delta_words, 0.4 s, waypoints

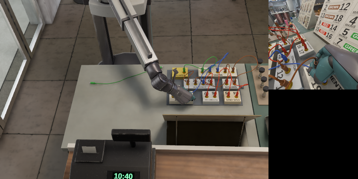R 176 1454 1168, 43 74 51, 65 14 -75, 0, tips 22 42 104, 20 50 100, 7 32 70, -8 29 64, -17 31 56. Base. Camera 1484, -7 76 64, 100 9 0

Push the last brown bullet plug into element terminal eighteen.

R left 6 down 4 tipaway 0 open 10t495485500i496521506m499503515r499503515l500501513 B500500500
